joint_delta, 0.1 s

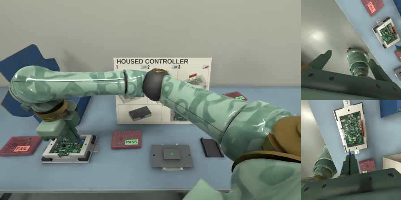R joints 89 10 -75 86 124 -129 69, 498 -6 119, -1 -1 -100, 78 -63 0, 2. L joints 127 52 -101 110 147 -115 96, 456 242 242, 0 0 -100, 0 -100 0, 110. Torso joints 272. Base. Head -39 41. Camera 159 -53 495, 58 -47 -66, -63 -78 0

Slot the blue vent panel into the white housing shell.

R472402519363414523433498 L499500500500500501500500 B500500500 E500500
